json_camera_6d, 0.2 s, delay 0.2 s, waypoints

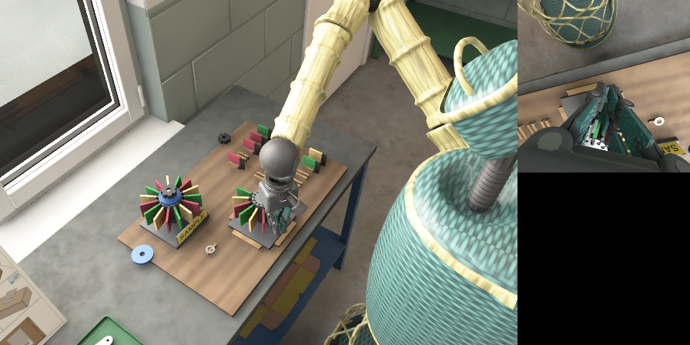R 47 128 1165, 1 69 72, -92 29 -27, 6. Camera 1046, 0 -69 -73
{"arm": {"position": [0.047, 0.128, 1.165], "rotation": [0.401, 0.660, -0.635, -0.916, 0.295, -0.272], "gripper": 0.006}}

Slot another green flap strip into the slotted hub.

{"arm": {"position": [0.047, 0.130, 1.168], "rotation": [0.401, 0.659, -0.637, -0.916, 0.293, -0.273], "gripper": 0.011}}
